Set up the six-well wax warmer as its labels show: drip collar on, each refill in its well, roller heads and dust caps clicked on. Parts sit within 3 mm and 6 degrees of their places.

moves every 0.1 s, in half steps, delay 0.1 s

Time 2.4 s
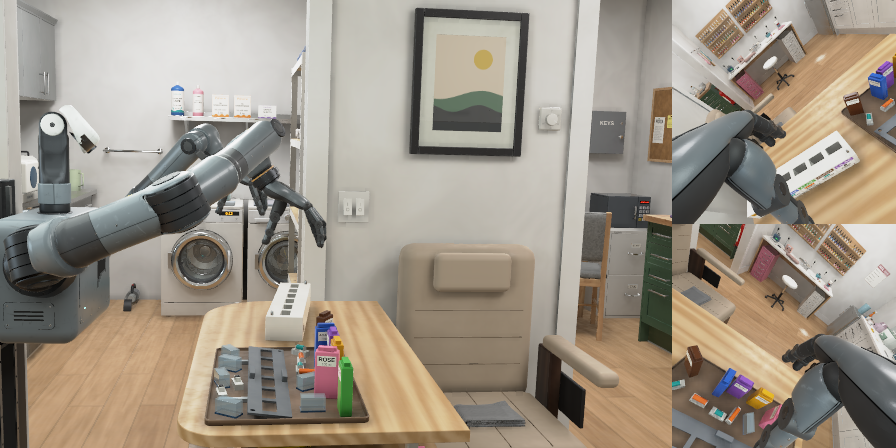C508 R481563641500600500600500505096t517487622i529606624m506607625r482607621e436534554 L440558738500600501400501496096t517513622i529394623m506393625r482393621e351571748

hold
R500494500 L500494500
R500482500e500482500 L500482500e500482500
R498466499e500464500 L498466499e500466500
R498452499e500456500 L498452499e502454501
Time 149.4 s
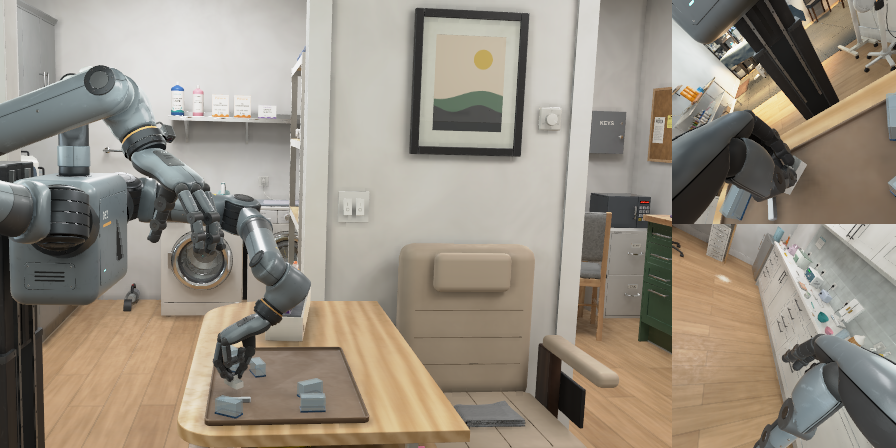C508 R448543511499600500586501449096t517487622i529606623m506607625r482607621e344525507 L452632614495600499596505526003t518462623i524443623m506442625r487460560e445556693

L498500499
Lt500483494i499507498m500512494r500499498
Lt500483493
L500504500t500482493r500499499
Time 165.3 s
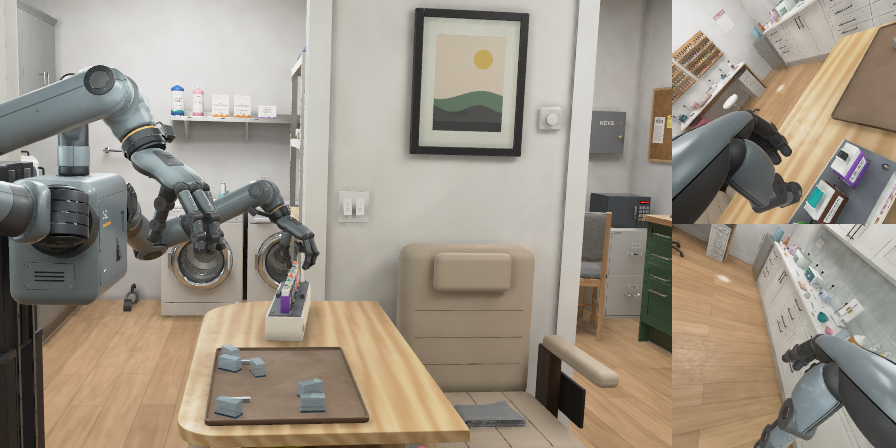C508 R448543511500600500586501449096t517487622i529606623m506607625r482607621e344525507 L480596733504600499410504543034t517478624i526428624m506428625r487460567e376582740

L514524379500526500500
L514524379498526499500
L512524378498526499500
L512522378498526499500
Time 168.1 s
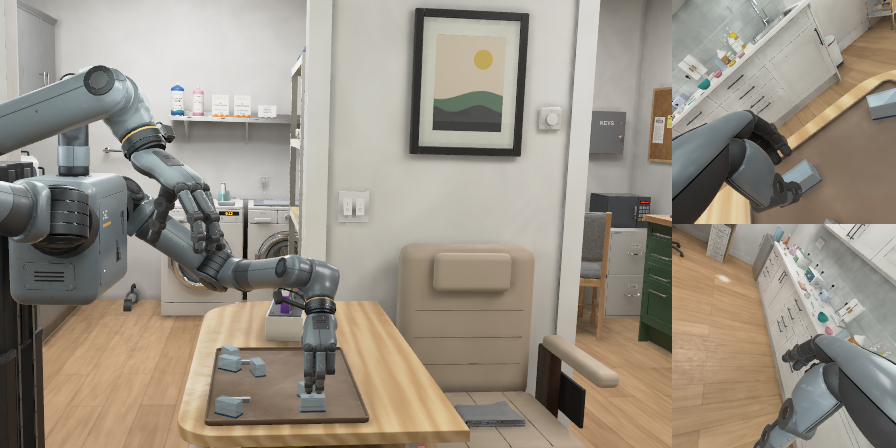C508 R448543511500600500586501449096t517487622i529606623m506607625r482607621e344525507 L494627593501600495491505599034t517478624i526428624m506428625r487460567e433589683

L502530501498498499500
L500536500
L500532500
L499520502
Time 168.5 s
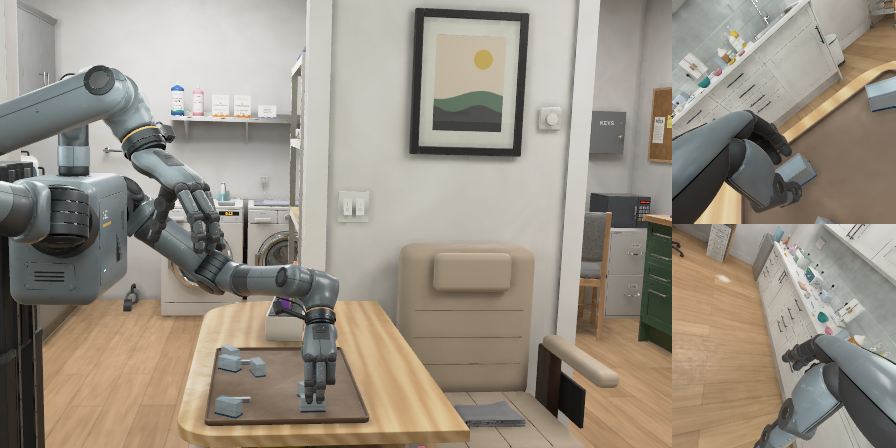C508 R448543511500600500586501449096t517487622i529606623m506607625r482607621e344525507 L495634593501600494490506599034t517478624i526428624m506428625r487460567e432591682

hold
hold
hold
L500500500t500495500i500504500m500505500
hold
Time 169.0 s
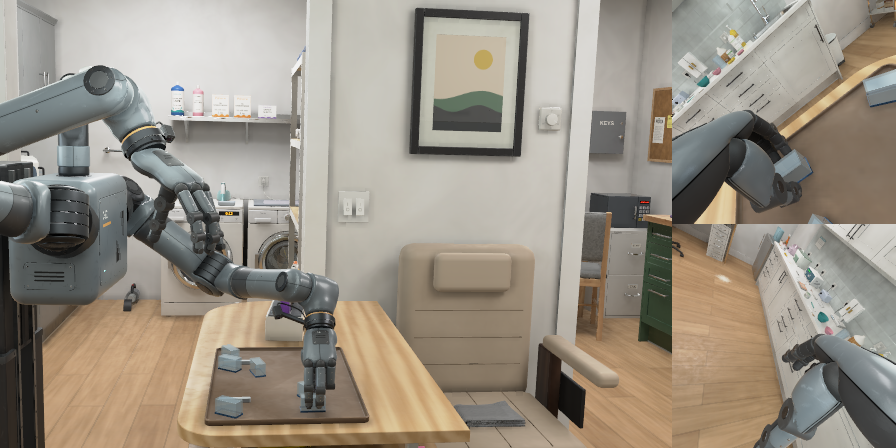C508 R448543511500600500586501449096t517487622i529606623m506607625r482607621e344525507 L494635593501600494490506599032t517477624i526428624m506429625r487460567e431591682

Lt500495500m500505500
Lt500496500i500504500m500505500
Lt500496500i500504500m500505500
L500500500t500496500m500506500
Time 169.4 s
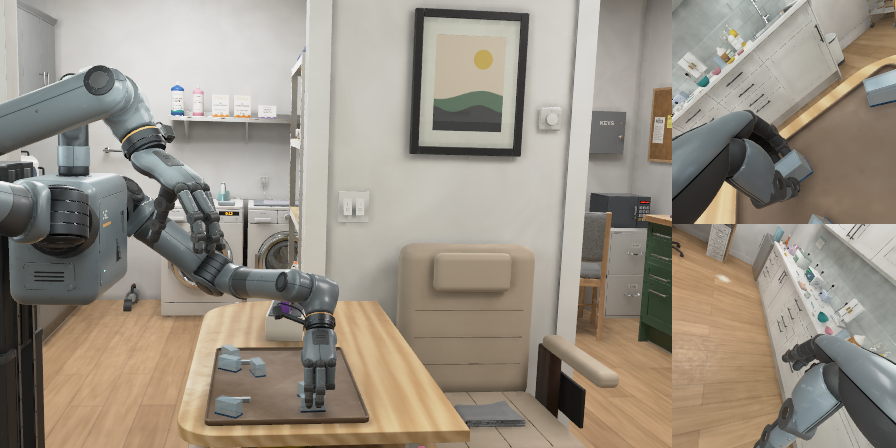C508 R448543511500600500586501449096t517487622i529606623m506607625r482607621e344525507 L494635593501600494490506599022t517473624i525433624m506435625r487460567e431591682

Lt500501499m500500499
L499496502t500490497i500503499m500505497r500500499
L499478504t502480494i499507498m500509496r500500497
L497456512500496500500t503473491i499511497m500513495
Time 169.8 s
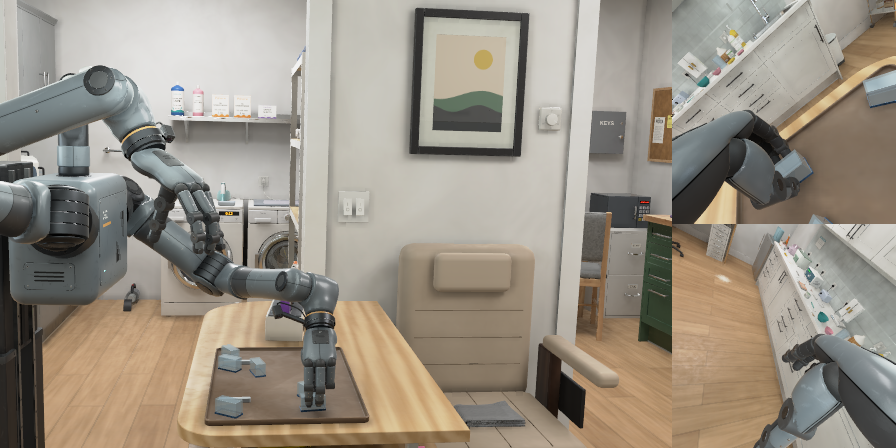C508 R448543511499600500586501449096t517487622i529606623m506607625r482607621e344525507 L494633593501600494490506599019t517471623i525435624m506436624r487459566e431591683

L494438536500488500500r500500497
L489428565499480502500i499512496r500500497
L483434592499472502500t502476491r500500497
L481444609500466500500r500500497
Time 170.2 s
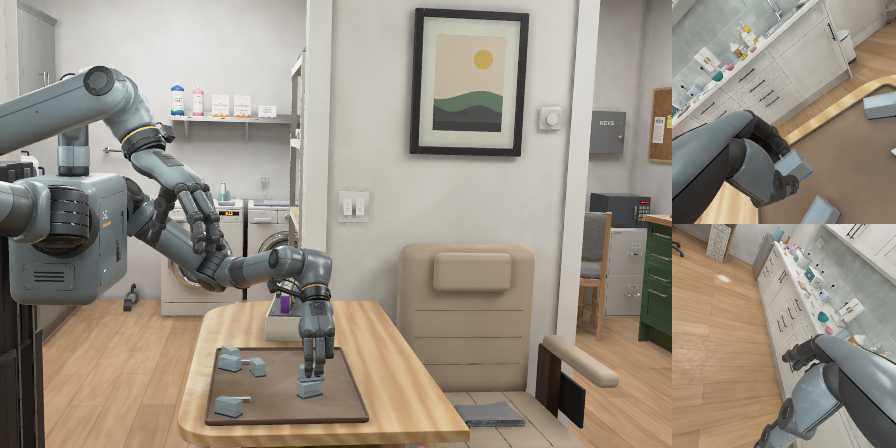C508 R448543510499600500586501449096t517487622i529606623m506607625r482607621e344525507 L492618606502600494476507597018t517470623i525435624m506436625r487459562e428591696

L480456617500462500500
L478464620502460501500r500500497
L477468622501460503500e433510572
L479470623499462502500
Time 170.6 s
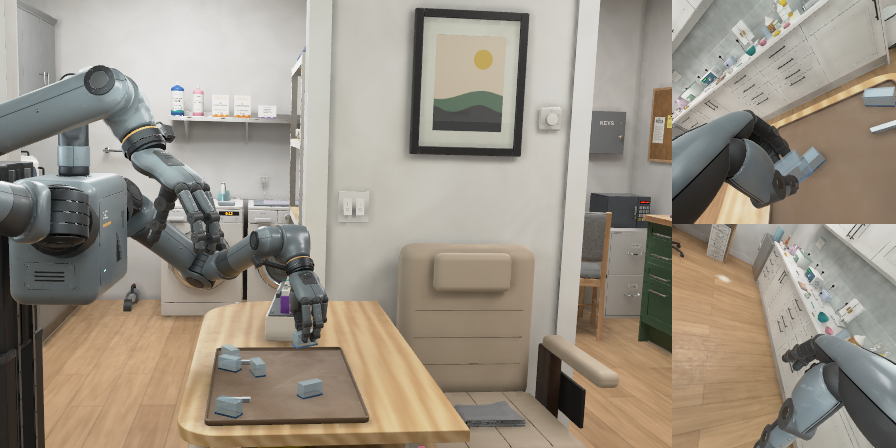C508 R448543511499600500586501449096t517487622i529606623m506607625r482607621e344525507 L488609633504600494448507585018t517470623i525435624m506436625r487459559e414594714

L479470623500462500500r500499498
L479470623502460501500
L480470621501460503500
L480470621499462502500r500498499
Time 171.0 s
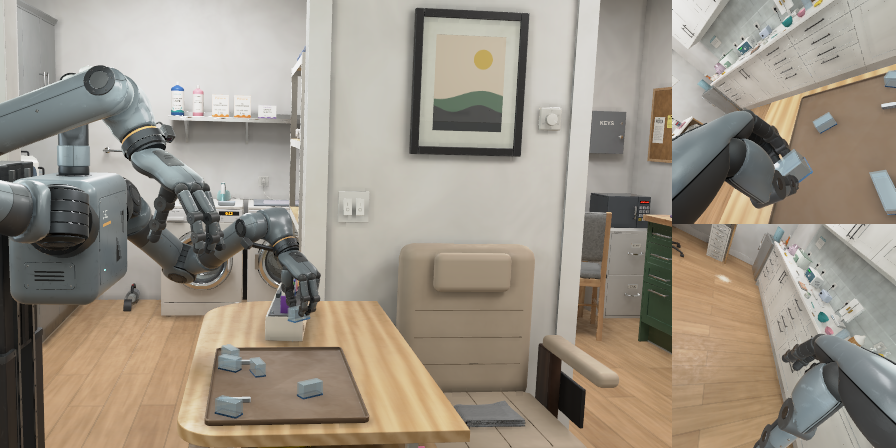C508 R448543511500600500586501449096t517487622i529606623m506607625r482607621e344524507 L483603660505600495426507566018t517470623i525435624m506436625r487458557e398593727

L479470623500462500500e430492537
L479470623502460501500e435494528
L479470623502460501500e439492523
L481470624500460500500e443490518
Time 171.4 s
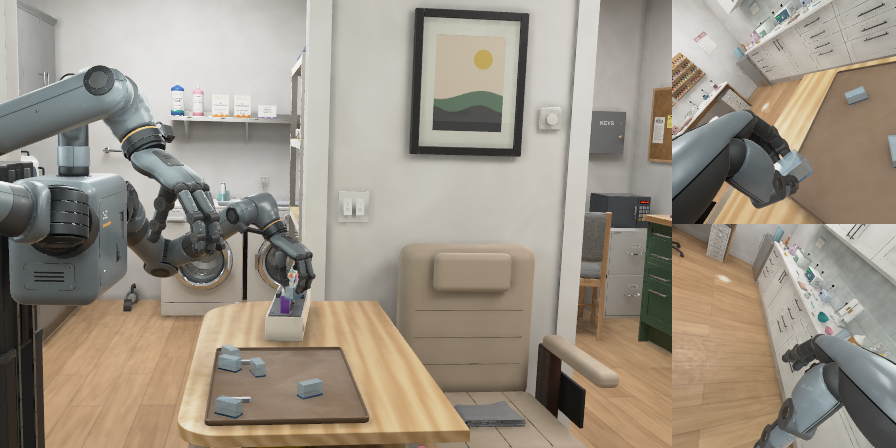C508 R448543511500600500586501449096t517487622i529606623m506607625r482607621e344525507 L479596686507600497409507542018t517470623i525435624m506436625r486457556e383591734

L481474624499460502500e448492512
L481478624501460503500e454496508
L481492617502462501500
L482508605500468500500
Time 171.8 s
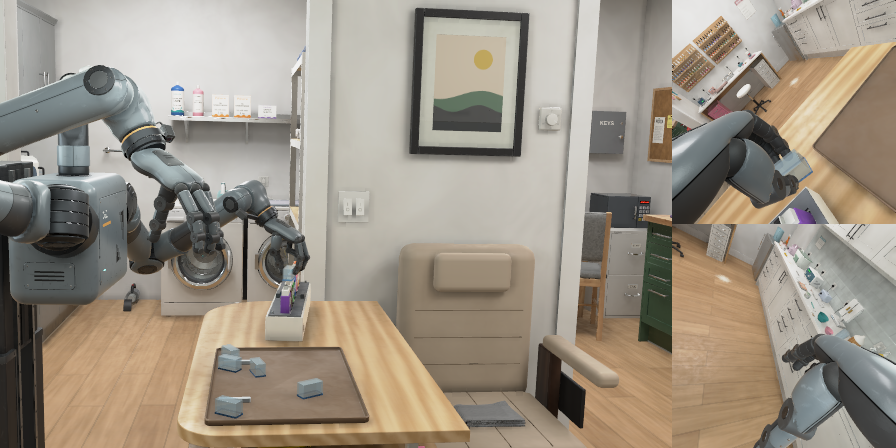C508 R448543511500600500586501449096t517487622i529606623m506607625r482607621e344525507 L474592713507600499401507514018t517470623i525435624m506436625r486457556e373590736

L488524573500478500500
L495532539502488501500
L498524516502494501500
hold
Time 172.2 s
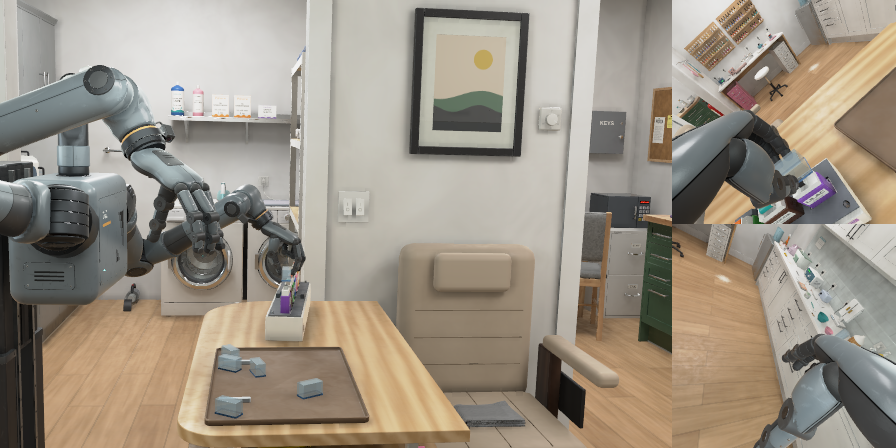C508 R448543511500600500586501449096t517487622i529606623m506607625r482607621e344525507 L472597724507600500400507502018t517470623i525435624m506436625r486457556e367592734

hold
hold
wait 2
L503500499
hold
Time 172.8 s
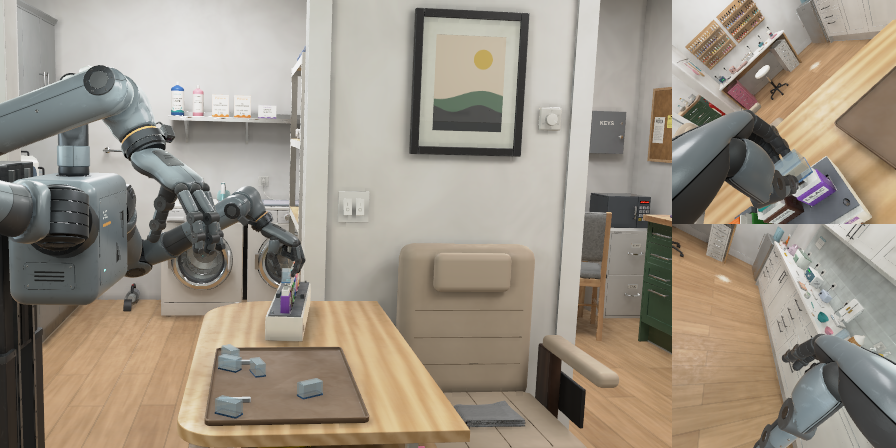C508 R448543511500600500586501449096t517487622i529606623m506607625r482607621e344525507 L472597724507600500400507502018t517470623i525435624m506436625r486457556e367592734

hold
Lt504476491
hold
hold
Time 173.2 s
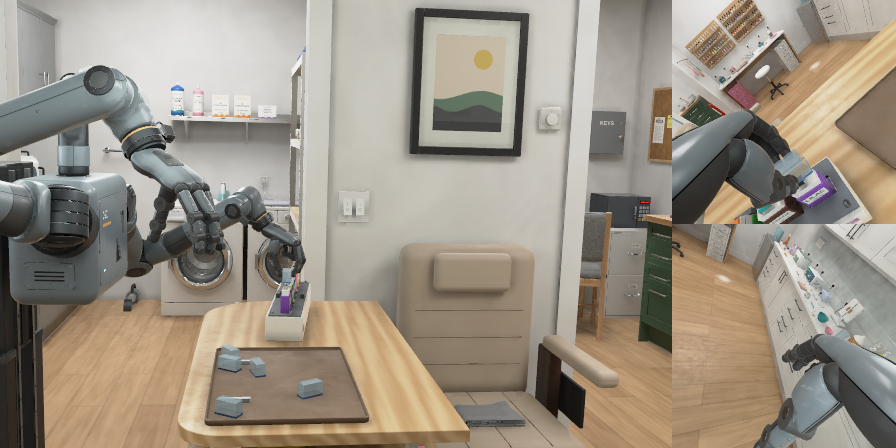C508 R448543511500600500586501449096t517487622i529606623m506607625r482607621e344525507 L473597723507600500400507502018t517470623i525435624m506436625r486457556e367592734

L497508501500506500500t504467486i499517494m500518492
L495518502498510499500t504465484i498519493m500519491
L497528503t505464483m500520491
L497536501499502502500
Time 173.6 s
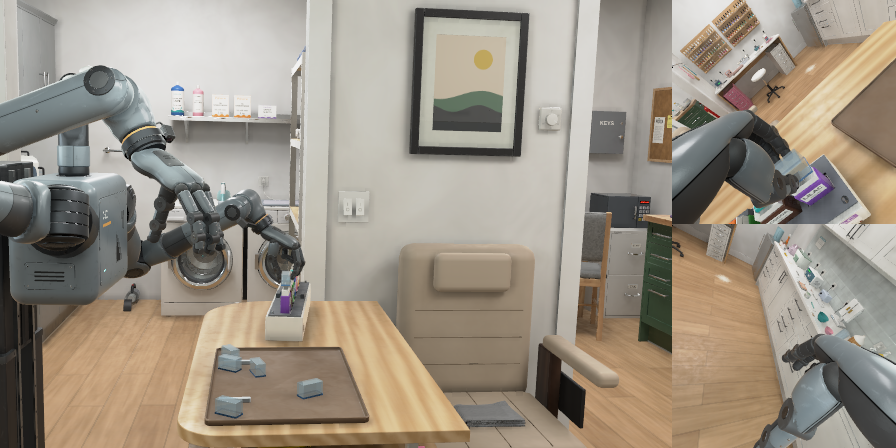C508 R448543511500600500586501449096t517487622i529606623m506607625r482607621e344525507 L472600724507600499400507506017t517470623i525435624m506436625r486457556e365593733

L500540500
L500538500
L500546500500500500500
L499542502
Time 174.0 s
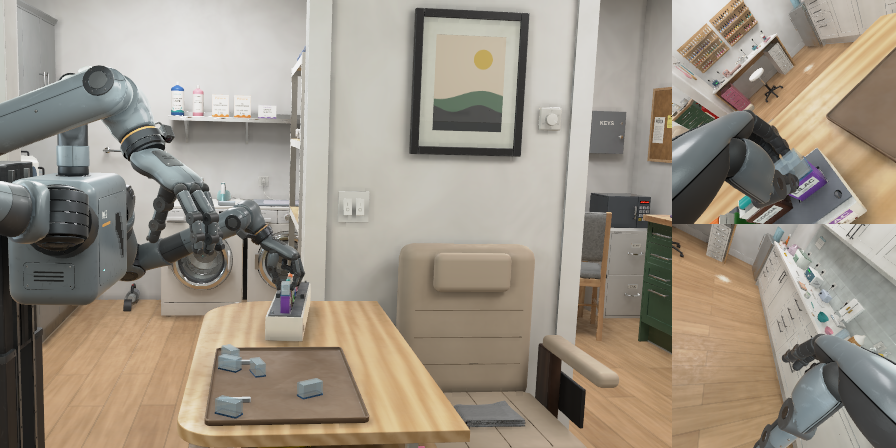C508 R447543510500600500586501449096t517487622i529606623m506607625r482607621e344524507 L472606724508600500401508507017t518469623i525435624m506436625r486457556e363595732

L497542501t504464483
L499540502
L501522503
L501504503
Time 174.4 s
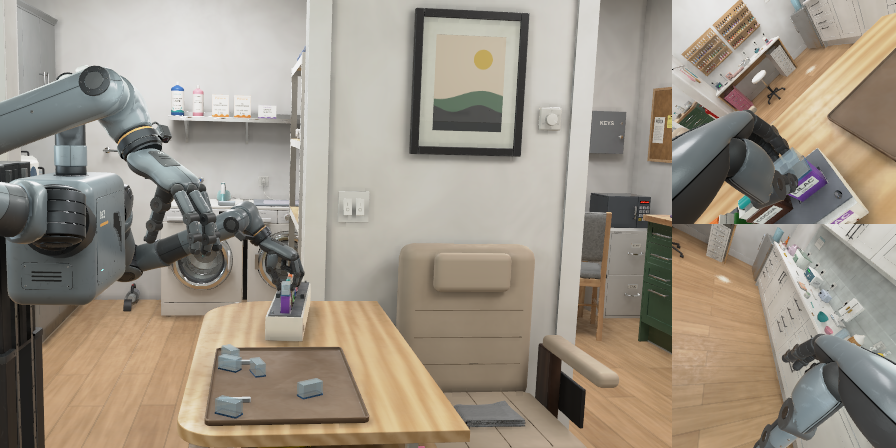C508 R447543510500600500586500449096t517487622i529606623m506607625r482607621e344525507 L472606724508600500401508507017t517469622i525434624m506436625r486457556e363595732

L501502503
hold
hold
hold
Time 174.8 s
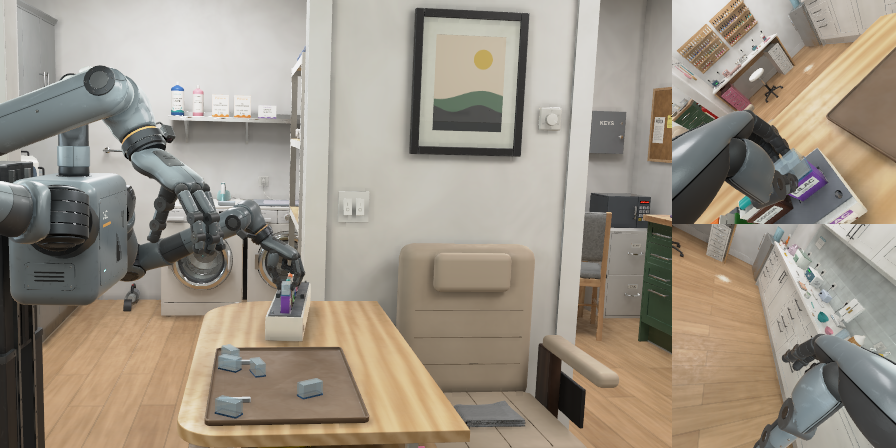C508 R447543511500600500586501449096t517487622i529606623m506607625r482607621e344525507 L472606724507600499400507507017t517469623i525434624m506436625r486457556e363595732

hold
L500482500
L499458502
L500432515
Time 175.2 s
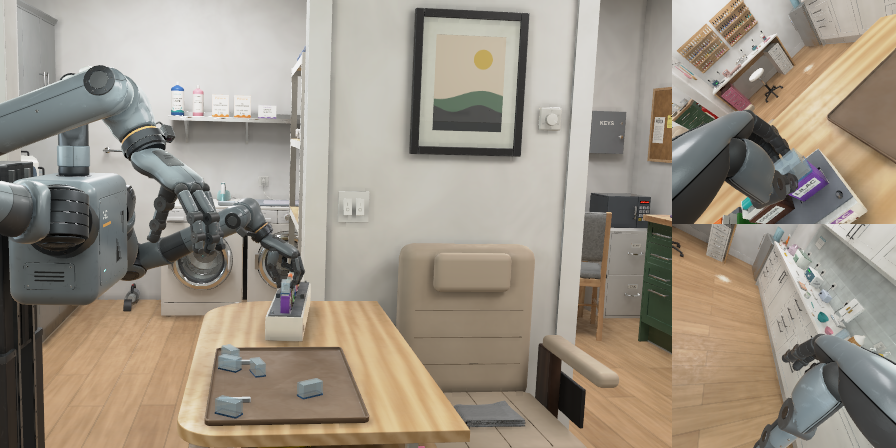C508 R448543511500600500586501449096t517487622i529606623m506607625r482607621e344525507 L472602724507600499400507507017t517469623i525434624m506436625r486457556e365593733

L500426532
L502460559
L502502581
L501526567
